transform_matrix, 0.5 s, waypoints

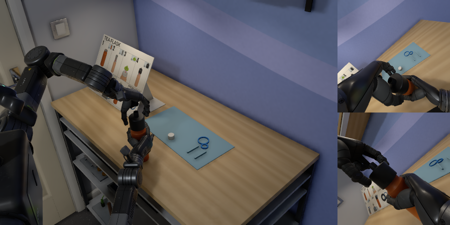R 413 334 116, -19 98 3, 98 19 12, 25, tips 25 39 122, 20 100 125, 3 59 122, -15 65 123, -31 111 98. L 425 299 200, 0 1 -100, -94 -34 -1, 68, tips 15 -5 125, 24 -89 125, 6 -88 125, -10 -41 65, -22 -39 60. Base. Camera 277 -698 900, 22 79 -57, 95 -31 -6
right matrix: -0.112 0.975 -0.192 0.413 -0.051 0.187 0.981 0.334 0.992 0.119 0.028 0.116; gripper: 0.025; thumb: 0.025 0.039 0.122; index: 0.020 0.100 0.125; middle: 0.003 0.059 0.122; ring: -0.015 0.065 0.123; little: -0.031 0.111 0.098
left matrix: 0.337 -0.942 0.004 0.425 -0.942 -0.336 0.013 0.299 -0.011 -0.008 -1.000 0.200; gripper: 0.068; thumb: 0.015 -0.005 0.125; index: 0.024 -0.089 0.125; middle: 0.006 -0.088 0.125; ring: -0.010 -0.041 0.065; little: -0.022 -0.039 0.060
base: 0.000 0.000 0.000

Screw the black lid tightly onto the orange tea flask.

right matrix: -0.110 0.975 -0.192 0.414 -0.051 0.187 0.981 0.334 0.993 0.118 0.029 0.115; gripper: 0.010; thumb: 0.023 0.069 0.109; index: 0.021 0.097 0.126; middle: 0.004 0.050 0.119; ring: -0.013 0.057 0.121
left matrix: 0.990 -0.141 0.001 0.427 -0.141 -0.990 0.010 0.298 0.000 -0.010 -1.000 0.200; ring: -0.010 -0.041 0.066; little: -0.021 -0.039 0.060
